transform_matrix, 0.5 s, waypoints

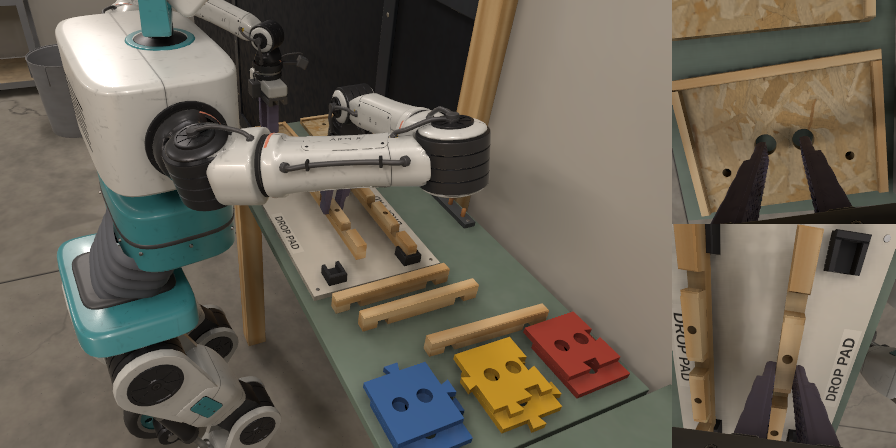R 348 -69 70, 3 26 -97, -99 11 -1, 20. L 376 300 33, 0 0 -100, -6 -100 0, 37. Base. Camera -125 -842 707, 42 68 -60, 87 -50 5
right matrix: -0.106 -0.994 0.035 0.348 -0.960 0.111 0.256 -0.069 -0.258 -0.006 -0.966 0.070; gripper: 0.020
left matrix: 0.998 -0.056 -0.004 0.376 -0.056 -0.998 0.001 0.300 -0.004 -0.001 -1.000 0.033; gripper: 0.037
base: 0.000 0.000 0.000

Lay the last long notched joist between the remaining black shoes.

right matrix: -0.104 -0.994 0.031 0.300 -0.962 0.109 0.249 -0.064 -0.251 -0.004 -0.968 0.058; gripper: 0.000
left matrix: 0.998 -0.056 -0.003 0.377 -0.056 -0.998 0.002 0.300 -0.003 -0.001 -1.000 0.032
